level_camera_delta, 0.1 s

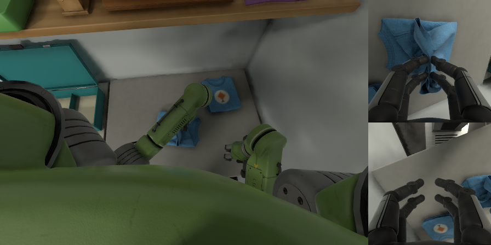R 213 637 90, 0 100 0, -98 0 20, 19, tips 18 -18 146, 18 18 147, -18 18 146, -18 -18 146. L -28 675 267, -29 96 3, -95 -29 10, 0, tips 18 7 147, 18 -8 147, -18 -9 146, -18 8 147. Base. Camera 1602, 0 94 35, 100 0 0

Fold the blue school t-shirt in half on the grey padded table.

R500500500500500500499t500500500i500500500m500500500r500501500 L514514498500500506501t500472483i500538475m500537476r500462474 B500500500
